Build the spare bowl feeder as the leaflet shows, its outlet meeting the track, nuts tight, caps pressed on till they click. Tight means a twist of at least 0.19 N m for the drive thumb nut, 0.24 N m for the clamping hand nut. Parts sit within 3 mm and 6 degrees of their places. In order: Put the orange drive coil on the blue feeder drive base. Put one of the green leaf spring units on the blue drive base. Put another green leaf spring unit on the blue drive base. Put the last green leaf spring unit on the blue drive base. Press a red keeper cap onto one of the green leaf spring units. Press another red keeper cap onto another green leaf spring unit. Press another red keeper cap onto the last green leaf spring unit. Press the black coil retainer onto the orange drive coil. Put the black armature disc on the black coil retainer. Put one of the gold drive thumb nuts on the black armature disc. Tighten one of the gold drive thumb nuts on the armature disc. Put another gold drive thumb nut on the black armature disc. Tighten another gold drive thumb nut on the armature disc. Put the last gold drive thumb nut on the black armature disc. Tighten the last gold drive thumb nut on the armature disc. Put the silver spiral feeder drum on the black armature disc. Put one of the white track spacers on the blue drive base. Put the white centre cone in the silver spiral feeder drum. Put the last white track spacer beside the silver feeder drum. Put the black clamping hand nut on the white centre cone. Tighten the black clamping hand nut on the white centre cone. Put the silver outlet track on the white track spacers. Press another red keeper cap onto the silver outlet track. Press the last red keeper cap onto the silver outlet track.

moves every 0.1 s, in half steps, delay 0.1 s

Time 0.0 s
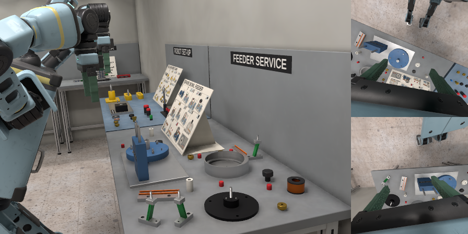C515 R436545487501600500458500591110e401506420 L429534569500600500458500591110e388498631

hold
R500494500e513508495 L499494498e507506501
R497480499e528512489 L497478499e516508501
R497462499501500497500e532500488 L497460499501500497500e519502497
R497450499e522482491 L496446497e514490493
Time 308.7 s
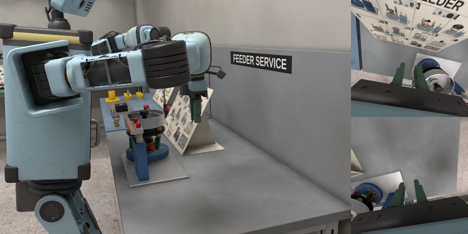C515 R514570500500600500526500403025e497518426 L483558616500600500527500404025e420510659

hold
hold
hold
hold
hold
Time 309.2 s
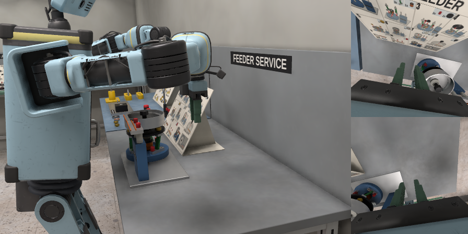C515 R514570500500600500526500403025e497518426 L483558616500600500527500404025e420510659

done
